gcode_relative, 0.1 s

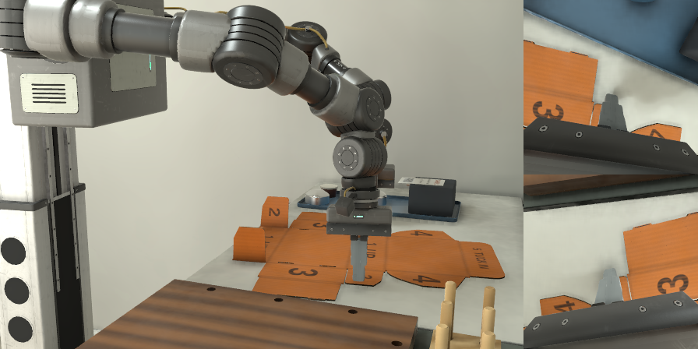R 619 -148 28, 3 -11 -99, -100 -1 -3, 0. L 617 275 27, 2 10 -99, 100 1 2, 0. Base. Camera 679 -1144 410, -23 95 -20, 97 23 0

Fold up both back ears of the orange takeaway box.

T1 G91 G1 X1.0 Y0.1 Z-3.1
T2 G91 G1 X0.2 Y0.1 Z-3.1 A0.0 B0.0 C0.0 S0.1
